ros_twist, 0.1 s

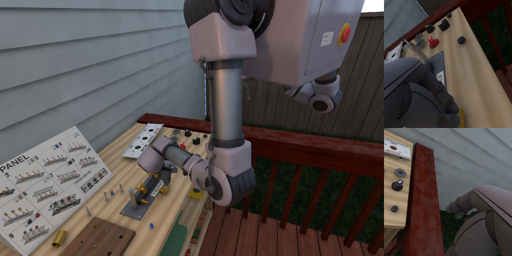R 400 -330 286, 0 0 -100, 100 0 0, 96, tips 15 -12 123, 26 105 124, 5 106 125, -16 106 122, -40 102 103. L 320 228 70, 0 0 -100, -69 72 0, 2, tips 16 -36 124, 21 -49 125, 5 -56 126, -12 -42 58, -27 -38 53. Base. Camera -257 527 686, 69 -53 -49, -63 -77 -4

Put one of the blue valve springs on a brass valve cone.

right_twist: {linear: {x: 0.000, y: 0.000, z: 0.000}, angular: {x: 0.00, y: 0.00, z: 0.00}}
right_gripper: {position: 0.096}
right_thumb: {thumb_x: 0.000, thumb_y: 0.000, thumb_z: 0.000}
right_index: {index_x: 0.000, index_y: 0.000, index_z: 0.000}
right_middle: {middle_x: 0.000, middle_y: 0.000, middle_z: 0.000}
right_ring: {ring_x: 0.000, ring_y: 0.000, ring_z: 0.000}
right_little: {little_x: 0.000, little_y: 0.000, little_z: 0.000}
left_twist: {linear: {x: 0.193, y: -0.105, z: 0.071}, angular: {x: -0.01, y: -0.01, z: -0.29}}
left_gripper: {position: 0.000}
left_thumb: {thumb_x: 0.000, thumb_y: 0.000, thumb_z: 0.000}
left_index: {index_x: 0.000, index_y: 0.000, index_z: 0.000}
left_middle: {middle_x: 0.000, middle_y: 0.010, middle_z: -0.004}
left_ring: {ring_x: 0.000, ring_y: 0.000, ring_z: 0.000}
left_little: {little_x: 0.000, little_y: 0.000, little_z: 0.000}
cmd_vel: {linear: {x: 0.000, y: 0.000}, angular: {z: 0.00}}
